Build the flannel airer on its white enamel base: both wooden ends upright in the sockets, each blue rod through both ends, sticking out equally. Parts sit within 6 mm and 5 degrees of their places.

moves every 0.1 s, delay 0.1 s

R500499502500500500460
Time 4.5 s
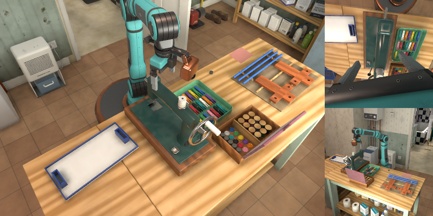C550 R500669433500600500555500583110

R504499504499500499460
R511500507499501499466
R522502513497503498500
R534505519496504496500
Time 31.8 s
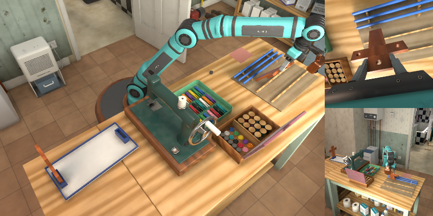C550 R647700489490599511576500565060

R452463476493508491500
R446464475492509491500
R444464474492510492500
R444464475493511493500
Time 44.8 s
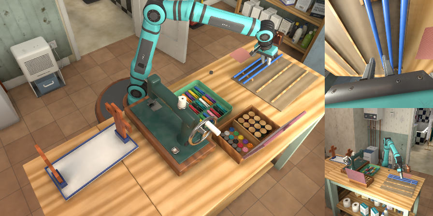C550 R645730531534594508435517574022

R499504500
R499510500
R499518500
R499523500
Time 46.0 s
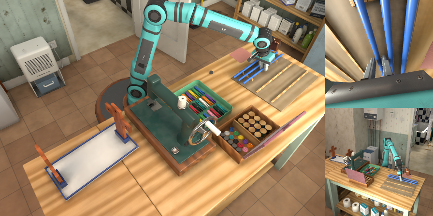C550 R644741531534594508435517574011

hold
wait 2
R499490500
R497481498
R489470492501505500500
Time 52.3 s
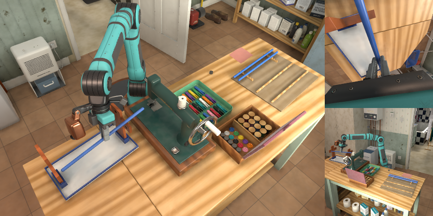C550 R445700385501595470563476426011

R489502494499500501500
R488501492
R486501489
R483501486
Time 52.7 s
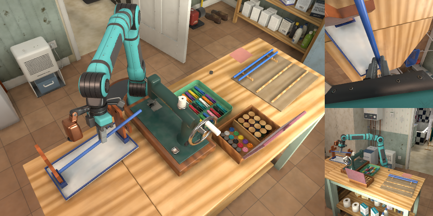C550 R442701383500595469563476426011

R475502480
R469503474
R464503469
R464504469499500501500
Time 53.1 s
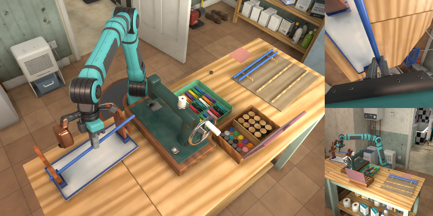C550 R435702377500595469563476426011

R474506478497500504500
R486507490494500506500
R497505499493500507500
R502503504495500505500
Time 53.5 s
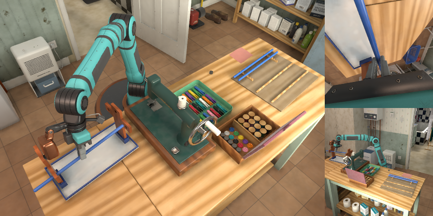C550 R425705368497594467564476427011

R504502505497500503500
R506500507
R508499509
R509498510
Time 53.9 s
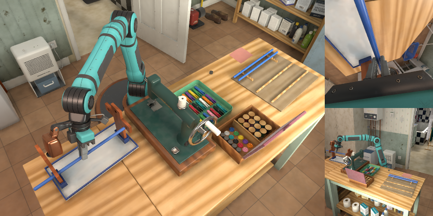C550 R426706369493592463565476428011

R511499512
R513498513
R514498515
R514499515
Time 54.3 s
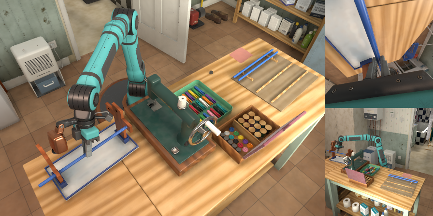C550 R430706372493592462565476428011

R513500514
R510499511
R505499506
R500499501
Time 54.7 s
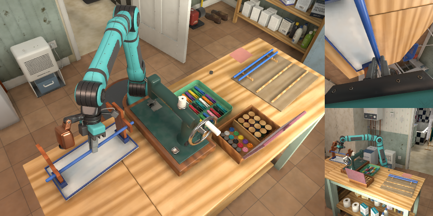C550 R435707377493592462565476428011

R498499499
hold
hold
hold
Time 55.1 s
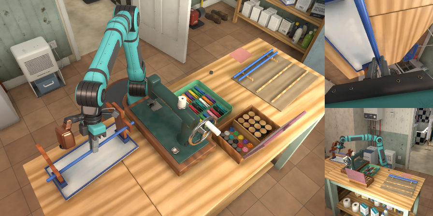C550 R435707376493592462565476428011

R499498501500500500518
hold
hold
R500499502
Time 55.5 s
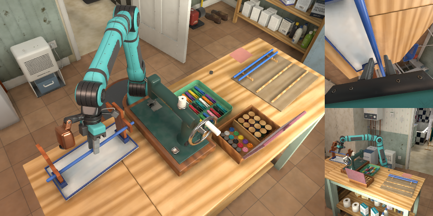C550 R434707376493592462565476428029

R500495504
R501487507
R504476512500499500500
R510465518500497500500
R521458526500492501494
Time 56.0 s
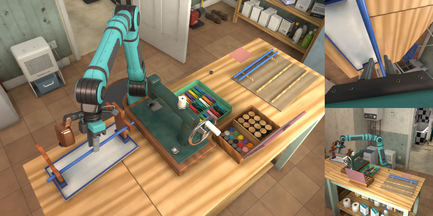C550 R435704378493592463565476428029

R535455534500486502500
R546458541500480502500
R553462543500477502500
R557466545499475502500
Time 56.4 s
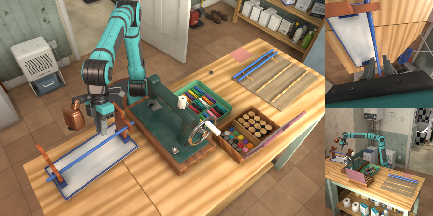C550 R445690388496592462575477438023

R559470546499474502500
R560474547499474503500
R560478548499474503500
R561482549499474503500
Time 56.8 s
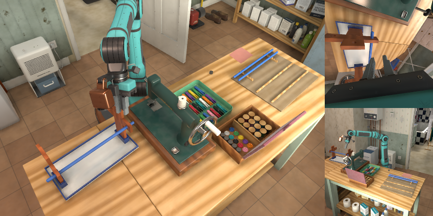C550 R465679403505592461591480463023

R562485550498473503500
R563489550498473503500
R563492551498473503500
R562496551498473503500
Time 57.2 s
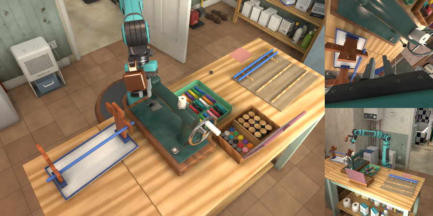C550 R486674419512592462598484493023

R562499551498473503500
R562501551498473503500
R562504551498474503500
R562507551498474503500
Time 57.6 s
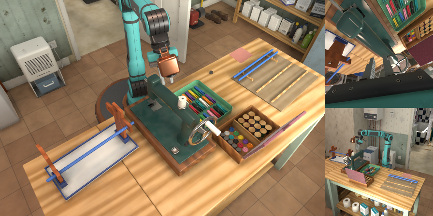C550 R507674435519592465596489524023

R562510551498474503500
R561512552498474503500
R560515552498474503500
R560517551498474503500
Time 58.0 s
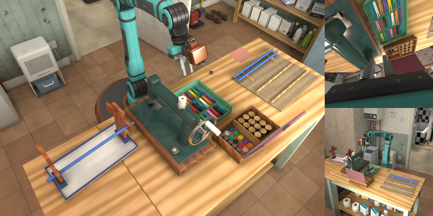C550 R527677452525592469585494552023

R560519551497473503500
R559520550497474503500
R558522550498474503500
R558524550498474503500
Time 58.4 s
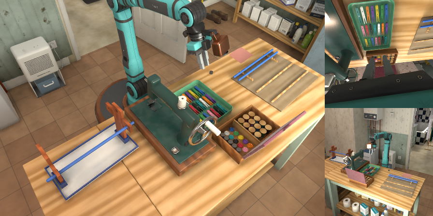C550 R548683469530592474566500575023

R558525550498474503500
R558526550498474503500
R557527550498474503500
R557529550498474502500
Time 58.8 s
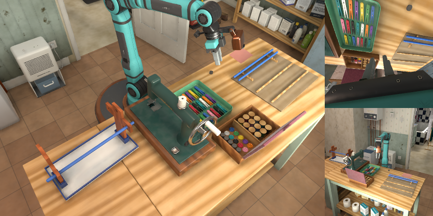C550 R567691486532593480540506591023

R557530550498473502500
R556529549497473502500
R556530549497473502500
R556531548498473501500
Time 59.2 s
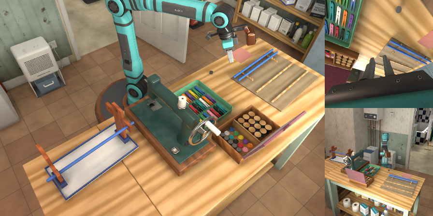C550 R586701502534593487510510599023

R556532548498474501500
R555532548498473501500
R555533548498473501500
R555533548498473500500
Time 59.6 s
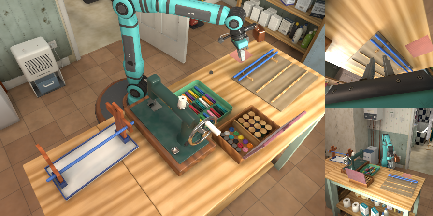C550 R605711518534594495479513597023

R555534547498473500500
R551532544498475499500
R545530539498477499500
R535525531499482499500
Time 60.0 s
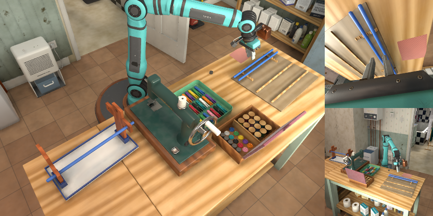C550 R623723534534594502450516585023

R525520521500487499500
R515513512500492499500
R507506505
R502502502
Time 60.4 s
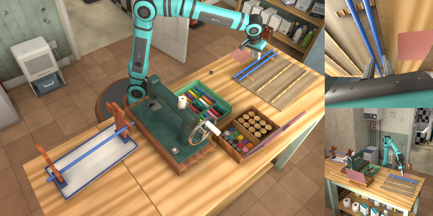C550 R634730543534594507436517575023

hold
hold
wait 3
R498498499
R497498498
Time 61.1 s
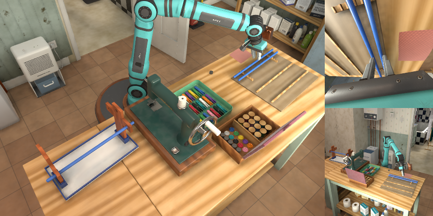C550 R634731543534594508435518574023

hold
hold
hold
R499505500
R499510500
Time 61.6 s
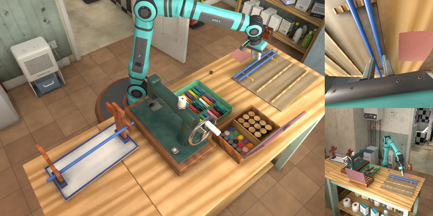C550 R634731543534594508435518574023

R499518500
R499521500
R499520500
R498515500
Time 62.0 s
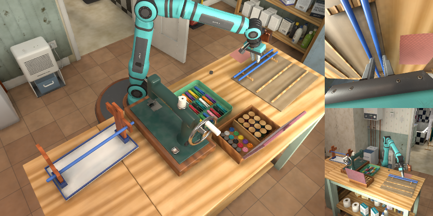C550 R634736543534594508435518574023

R498509500
hold
hold
R499499500500500500478
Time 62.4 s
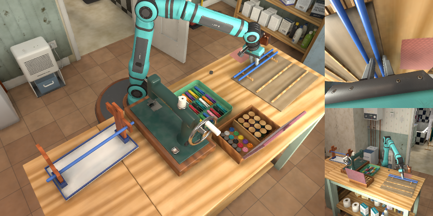C550 R634741543534594508435518574023

hold
hold
hold
hold
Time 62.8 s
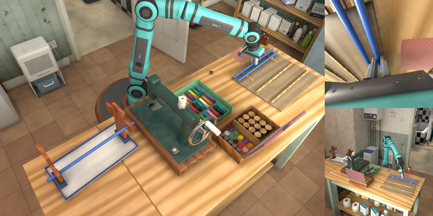C550 R634741543534594508435517574011

hold
R499490499
R497481498500501500500
R490470493500505500500
R480463486500511500500
R467459477500518501500
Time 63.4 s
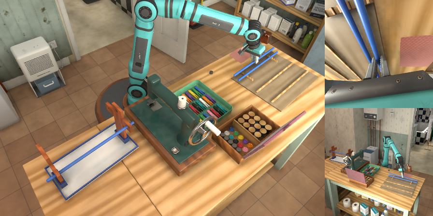C550 R633736542534594507436517575011

R457458470500523501500
R449458466500526500500
R446459464500527500500
R443460463500528499500
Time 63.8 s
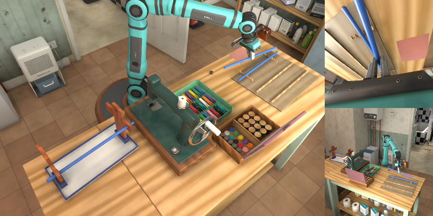C550 R621723534534594499456517588011

R442461462500528499500
R440461462500528498500
R439462462501527498500
R439463462501527497500
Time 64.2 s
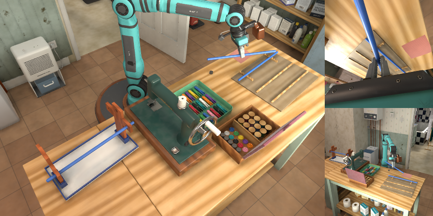C550 R602710521534594489487516598011

R439464461501527497500
R438465461501526497500
R437466462502526497500
R436467462502526496500
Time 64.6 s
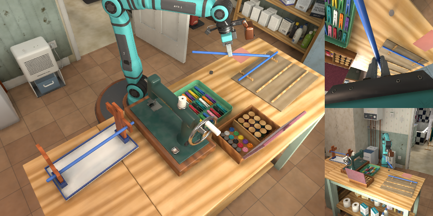C550 R581698508532593481518514597011

R436468462502526496500
R436470462502526496500
R436471461502526495500
R435473461503526495500
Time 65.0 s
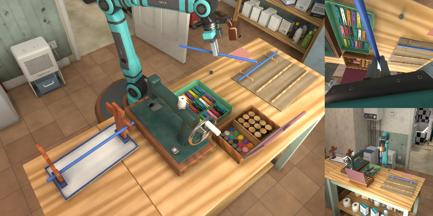C550 R560687495530592474547509588011

R434474461503525495500
R433476461503525495500
R433478461503526495500
R433481460503526495500
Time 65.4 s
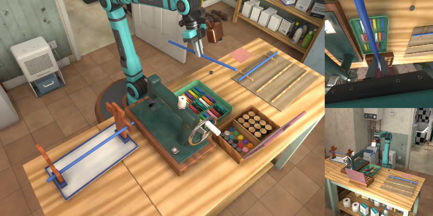C550 R538678482528591470571502570011

R433483460504526495500
R432484459504526495500
R431486459504526495500
R431489459504527495500
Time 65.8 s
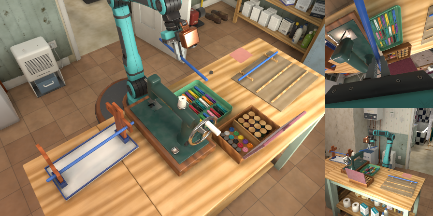C550 R516672468525591466589493546011

R431492458504527495500
R431496458505527495500
R431498458505527495500
R431501458505527495500
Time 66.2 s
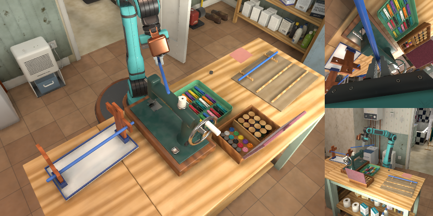C550 R493669454520591464598485515011

R432504459505527496500
R433508459505527496500
R434512459505527496500
R434517458504527496500
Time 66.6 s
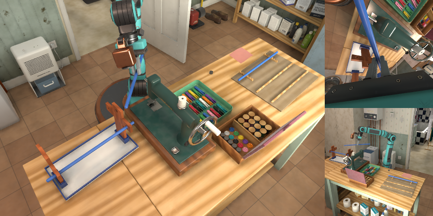C550 R471670441514592465596479483011

R435521459504527496500
R436526459504526497500
R438530459504526497500
R441536460504525498500
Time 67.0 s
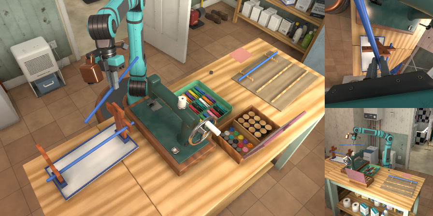C550 R449677427509594466585475453011

R446540463503523498500
R454542468503518499500
R463540474502513499500
R475533481501508500500
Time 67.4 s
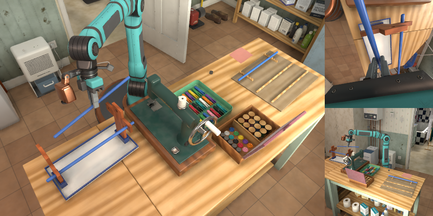C550 R431690414503595469569476431011

R484525488500505500500
R492514495
hold
hold
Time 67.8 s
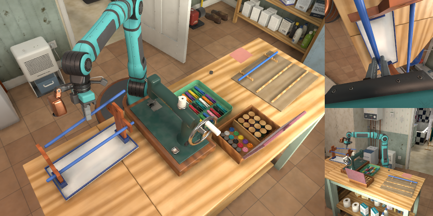C550 R424699408501595470563476426011

hold
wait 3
R500499503
R501499503
hold
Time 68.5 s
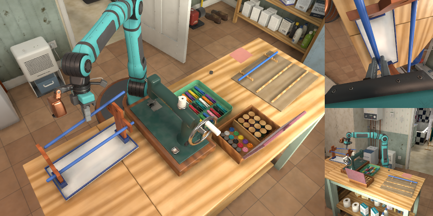C550 R424700408501595470563476426011

hold
hold
R497501499
R494503497499499501500
R491503494
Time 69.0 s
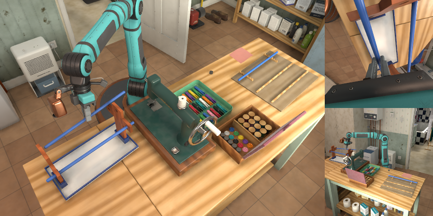C550 R424701408500595470563476426011

R488502492
R486501490
R483502487
R476502480
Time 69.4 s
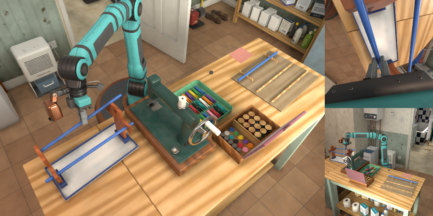C550 R420702405500595469564476427011

R470503474
R465504469
R465504470499500501500
R474505478496500503500
